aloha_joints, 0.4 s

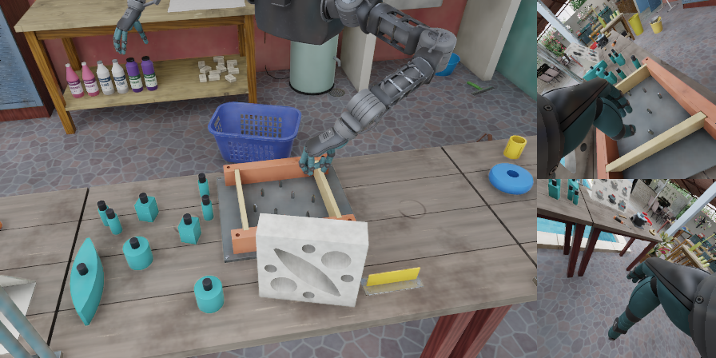R joints 10 139 -45 124 -35 10 157, 389 -513 1063, 0 0 -100, 100 0 0, 96, tips 15 -12 123, 21 106 124, 4 106 125, -13 107 122. L joints 54 78 -59 90 108 -55 -43, 540 440 996, 1 -1 -100, -71 71 -2, 23, tips 15 -28 124, 23 -66 125, 7 -66 125, -10 -40 66. Torso joints 387. Base. Camera 1301 865 1721, -59 -46 -66, -60 80 -2
[0.942, 1.362, -1.029, 1.577, 1.885, -0.966, -0.751, 0.24, 0.015, -0.028, 0.124, 0.023, -0.066, 0.125, 0.007, -0.066, 0.125, -0.010, -0.040, 0.066, 0.169, 2.418, -0.781, 2.164, -0.606, 0.168, 2.733, 1.00, 0.015, -0.012, 0.123, 0.021, 0.106, 0.124, 0.004, 0.106, 0.125, -0.013, 0.107, 0.122, 0.387, 0.000, 0.000, 0.000]

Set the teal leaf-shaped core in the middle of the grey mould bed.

[0.944, 1.358, -1.029, 1.575, 1.881, -0.967, -0.749, 0.24, 0.015, -0.028, 0.124, 0.023, -0.066, 0.125, 0.007, -0.066, 0.125, -0.010, -0.040, 0.066, 0.168, 2.416, -0.778, 2.159, -0.605, 0.172, 2.733, 1.00, 0.015, -0.012, 0.123, 0.021, 0.106, 0.124, 0.004, 0.106, 0.125, -0.013, 0.107, 0.122, 0.387, 0.061, -0.058, -0.026]
